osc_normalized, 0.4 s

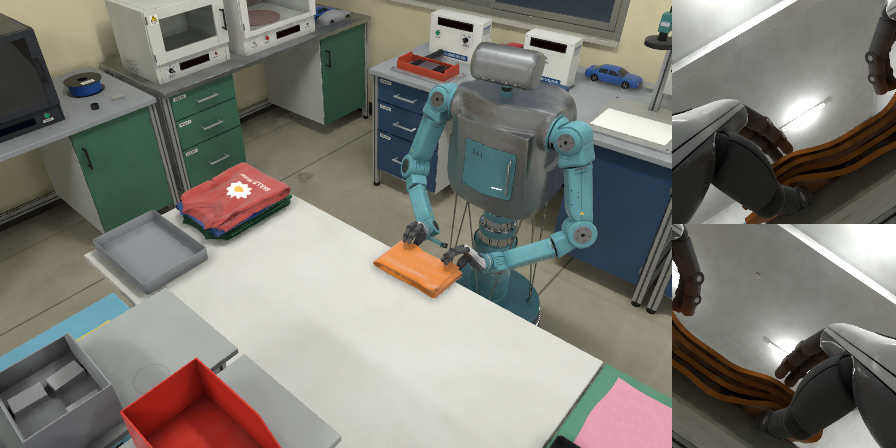R 518 -45 26, 96 24 -14, 13 4 99, 40, tips 15 19 125, 21 74 125, 4 74 125. L 519 106 27, 95 -27 -14, -14 4 -99, 40, tips 15 -19 124, 21 -75 125, 4 -74 125. Base. Camera 1669 825 1204, -55 -58 -60, -70 71 -4

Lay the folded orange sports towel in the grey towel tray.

[-0.004, 0.000, -0.022, -0.008, 0.052, 0.009, 0.46, 0.001, 0.027, -0.006, 0.000, -0.024, 0.000, 0.000, -0.032, 0.000, 0.001, -0.004, -0.021, 0.011, 0.040, 0.000, 0.42, 0.000, -0.012, 0.000, 0.000, 0.032, 0.000, 0.000, 0.032, 0.000, 0.000, 0.000, 0.000]
